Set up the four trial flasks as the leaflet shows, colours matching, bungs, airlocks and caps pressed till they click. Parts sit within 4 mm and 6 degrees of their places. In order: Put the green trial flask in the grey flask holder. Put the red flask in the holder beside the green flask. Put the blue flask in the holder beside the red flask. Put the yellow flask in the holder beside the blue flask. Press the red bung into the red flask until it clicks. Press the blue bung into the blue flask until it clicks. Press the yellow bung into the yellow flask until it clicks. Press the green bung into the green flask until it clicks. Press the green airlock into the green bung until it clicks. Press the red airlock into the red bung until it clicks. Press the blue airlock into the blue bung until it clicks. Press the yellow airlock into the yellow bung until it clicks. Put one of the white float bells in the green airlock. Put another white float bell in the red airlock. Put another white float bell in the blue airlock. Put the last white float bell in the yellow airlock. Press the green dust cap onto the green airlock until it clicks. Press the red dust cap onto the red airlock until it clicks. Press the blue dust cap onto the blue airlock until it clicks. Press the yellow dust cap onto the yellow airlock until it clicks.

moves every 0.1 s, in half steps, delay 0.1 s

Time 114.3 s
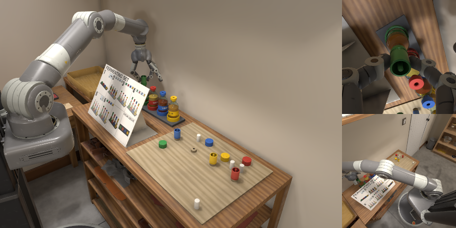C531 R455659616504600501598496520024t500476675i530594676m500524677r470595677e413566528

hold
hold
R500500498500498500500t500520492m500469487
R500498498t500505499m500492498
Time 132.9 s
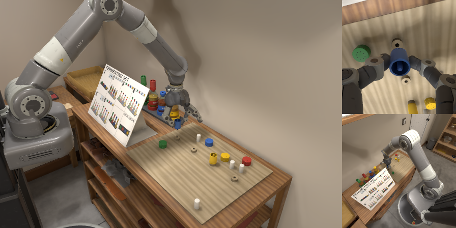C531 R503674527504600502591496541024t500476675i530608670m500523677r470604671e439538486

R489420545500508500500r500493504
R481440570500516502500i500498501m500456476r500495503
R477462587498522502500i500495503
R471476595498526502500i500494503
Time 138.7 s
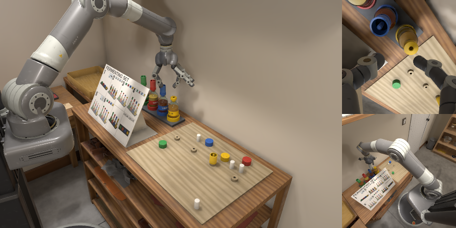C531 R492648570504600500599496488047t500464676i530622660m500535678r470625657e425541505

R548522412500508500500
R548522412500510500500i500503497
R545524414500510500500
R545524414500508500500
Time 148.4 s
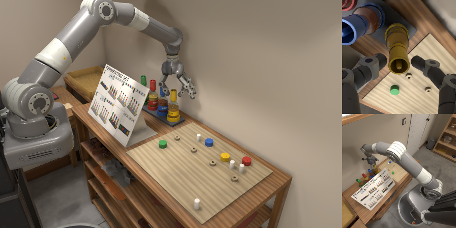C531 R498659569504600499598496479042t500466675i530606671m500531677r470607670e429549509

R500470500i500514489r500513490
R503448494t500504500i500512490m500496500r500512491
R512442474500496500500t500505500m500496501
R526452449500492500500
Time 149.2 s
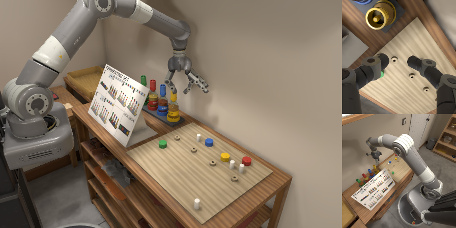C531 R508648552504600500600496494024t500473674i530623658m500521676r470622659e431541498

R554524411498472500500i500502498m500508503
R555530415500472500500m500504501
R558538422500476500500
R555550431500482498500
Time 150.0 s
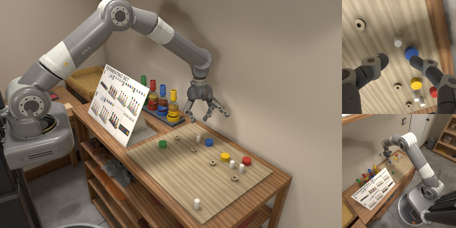C531 R529671523504600501597496523034t500470676i530624657m500528678r470624657e449548486

R500526500
hold
hold
hold
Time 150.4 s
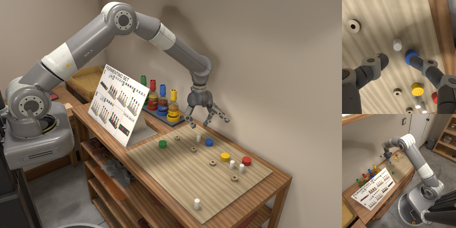C531 R529675523505600501597495523034t500470676i530624657m500528678r470624657e451551487

R500522500
R500544498
R500552498
R500546500
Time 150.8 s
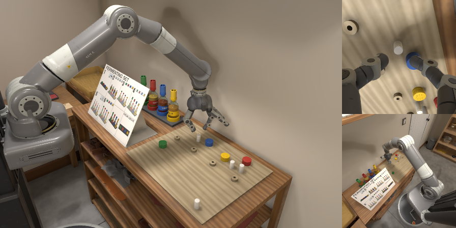C531 R529682522505600501597495523034t500470676i530624657m500528678r470624657e453554487

R500538500
R500528500t500503500m500495500
R500518500t500511500m500489500
R500510500t500508498i500498502m500487496r500498502
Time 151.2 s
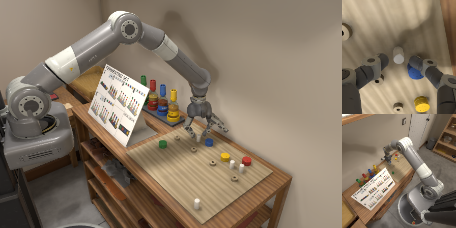C531 R529690523505600501597495523031t500472676i530624657m500526678r470624657e455559489

Rt500502500i500501500m500497499r500501500
Rt500504500m500497500
Rt500509497i500498502m500488496r500499501
Rt500521491i500495505m500469485r500495504
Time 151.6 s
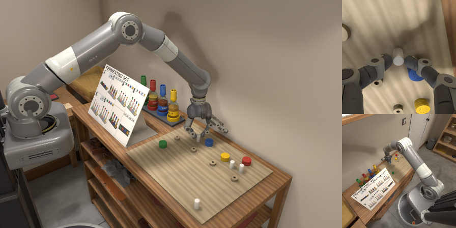C531 R529690523505600501597495523017t500478675i530625657m500518677r470625657e456560489

Rt500529485i500492507m500456473r500492507
Rt500526487i500491507m500461477r500492507
R498496500t500525489i500492506m500462479r500492506
R498472500t500524489i500492506m500464480r500492506
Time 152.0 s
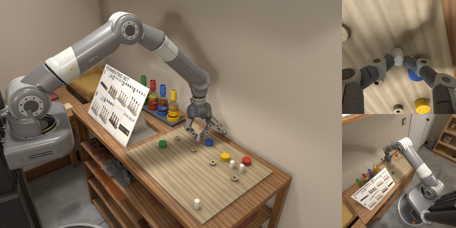C531 R529690523505600501597495523012t500481674i530616665m500515676r470616664e456560489

R496444501i500492505r500492505
R487418508t500523490i500492505m500465481r500493505
R471406518i500496503
R455410530t500522490i500495503m500466482r500495503
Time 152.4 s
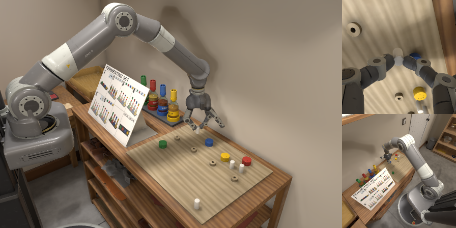C531 R527676524506600501597494522012t500481674i530606671m500516676r470608670e451552488

R440420537i500496502r500500499
R428434548i500501499r500502499
R423444555r500498501
R424452563
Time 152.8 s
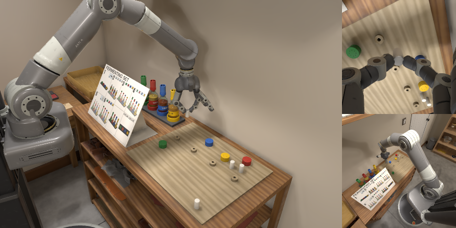C531 R513660533506600501597494522012t500481674i530600675m500516676r470608670e439539488

R429458570t500521491m500467483r500500499
R432464577
R433466581500502502500
R437468583
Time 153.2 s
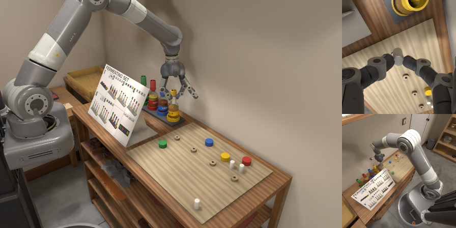C531 R497651549506600501597494522012t500480674i530603673m500516676r470601675e428533492

R440470586
R442474586
R442476588
R444476591
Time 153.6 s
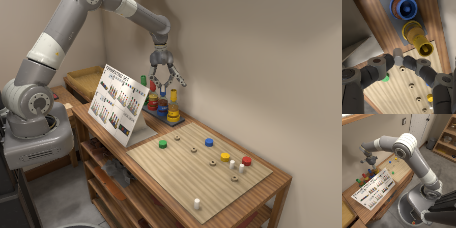C531 R483644568505600501598495521012t500480674i530603673m500516676r470601674e421534499

R444476591
R446476591
R446478591
R446478591
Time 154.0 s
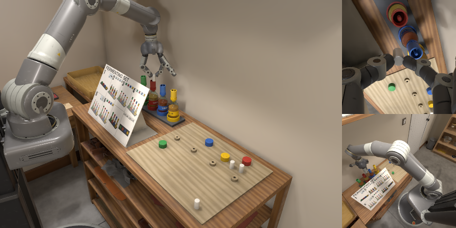C531 R471638589505600501598495521012t500480674i530603673m500516676r470601674e416539508

R446480591
R446490591500502500500
R451504586
R465522559502500500500m500468483r500506496
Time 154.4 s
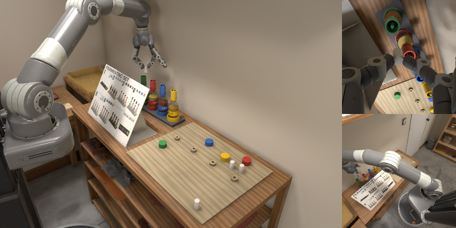C531 R458635609505600500598495521012t500480674i530603673m500516676r470601674e413551519

R481534532
R494524511
hold
R500500500
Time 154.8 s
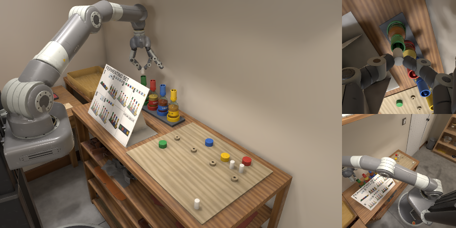C531 R455641616505600501598495521012t500480674i530603673m500516676r470602674e412560525

hold
hold
hold
R502508500
R504514501
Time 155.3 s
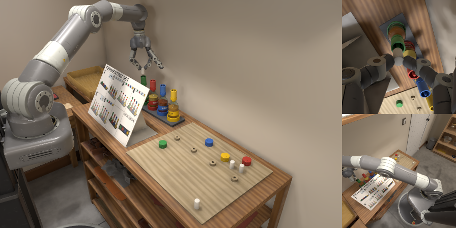C531 R455641616505600501598495521012t500480674i530603673m500516676r470602674e412560525

R502518500
R500518500
R500520500
R500522500
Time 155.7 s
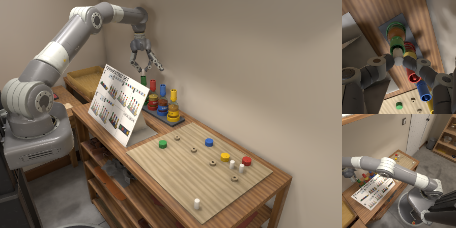C531 R455644616505600501598495521012t500480674i530603673m500516676r470602674e412561526

R500520498
R500514498
R500508500
R500506500
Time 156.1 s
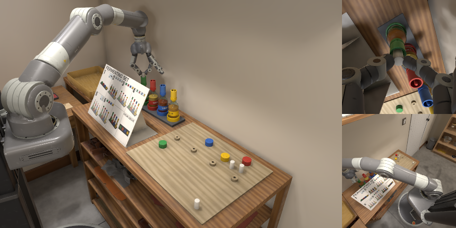C531 R455649616505600501598495521012t500480674i530603673m500516676r470602674e412562526

hold
hold
hold
R500500500500498500500t500511496i500503498m500483493r500503498
Rt500501500i500501500m500499500r500501500
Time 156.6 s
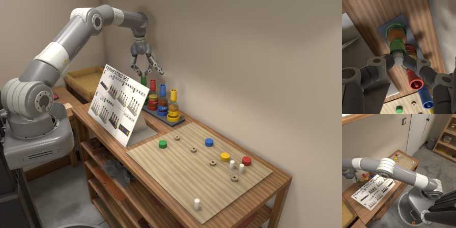C531 R455649616505600501598495521012t500480674i530603673m500516676r470602674e412562526

R500500500500498500500t500499500m500501500
Rt500497500m500502500
Rt500496499m500503499
Rt500494500i500506496m500507500r500507496
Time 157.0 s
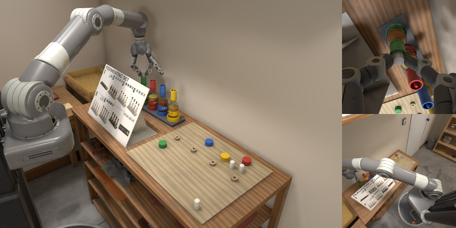C531 R455649616505600501597495522017t500478675i530603673m500518677r470602674e412562526

Rt500493501i500513491m500507501r500513491
Rt500496501i500513491m500506501r500516489
R502496498t500496501i500512491m500504501r500514489
R506478489i500510492r500510492
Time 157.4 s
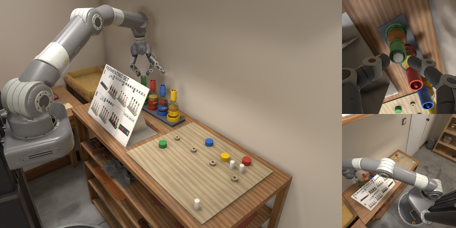C531 R455649616505600501597495522029t500472675i530614666m500525678r470613666e412562526

R514462476i500507493r500506494
R530468448i500505495m500501500r500504497
R546484422
R554494411500498500500r500505496
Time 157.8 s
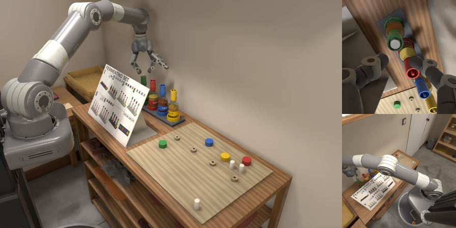C531 R458644610505600501597495522033t500470676i530622659m500527678r470621660e413555522

R554496409r500504496
R552498411r500502498
R552500411498498500500
R554500411
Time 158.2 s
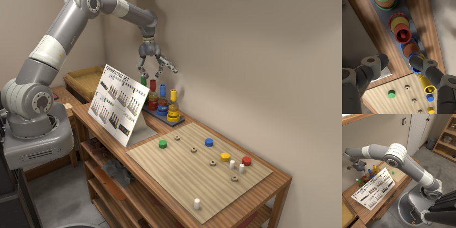C531 R470643590505600502597495523034t500470676i530624657m500528678r470625657e417542510

R554500411498498502500
R554502411500498502500
R556504411500498500500
R558504412498498500500
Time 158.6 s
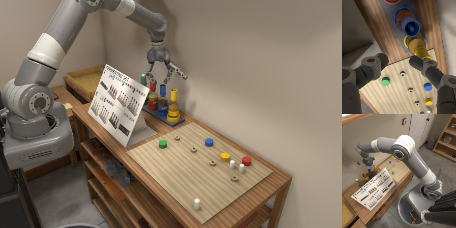C531 R482644570505600502597495525034t500470676i530624657m500528678r470625657e421535500

R558506414498498500500
R557512416500498500500
R559514416500498500500
R561514416500498500500
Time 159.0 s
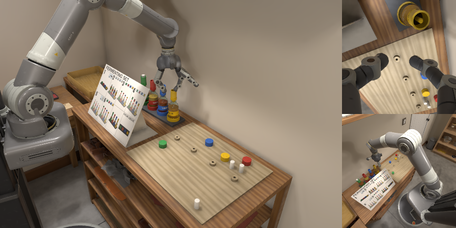C531 R495645551505600502596495527034t500470676i530624657m500528678r470625657e426532491

R561516418500498500500
R561520418498498500500
R563522420498498500500
R564524423500498500500
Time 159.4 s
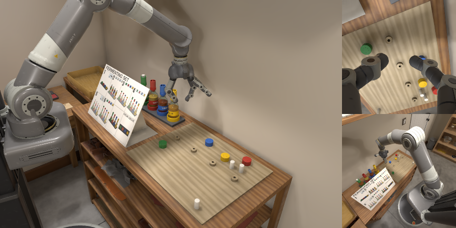C531 R509649532504600501596495529034t500470676i530624657m500528678r470625657e433532485

R564526423500498500500
R566526423500498498500
R566528425500498498500
R566530427
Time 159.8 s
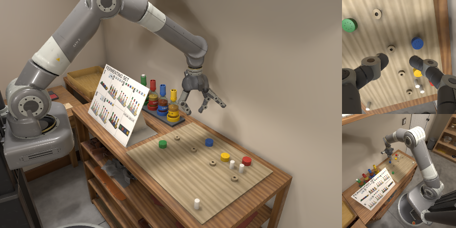C531 R524655515504600501595495531034t500470676i530624657m500528678r470625657e442537479

R566532427500498500500
R566530427
R566530427500498498500
R568532427
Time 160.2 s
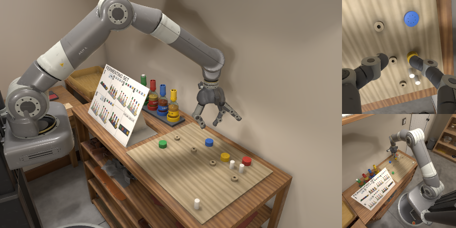C531 R539662498504600502595496532034t500470676i530624657m500528678r470625657e453545472

R568532427
R565532429
R561534434500498498500
R544534450
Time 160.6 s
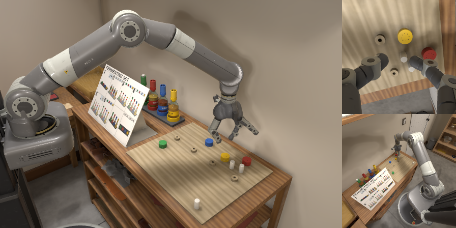C531 R554669482504600502594496533034t500470676i530624657m500528678r470625657e463556465

R529532468
R512518486
hold
R500498500
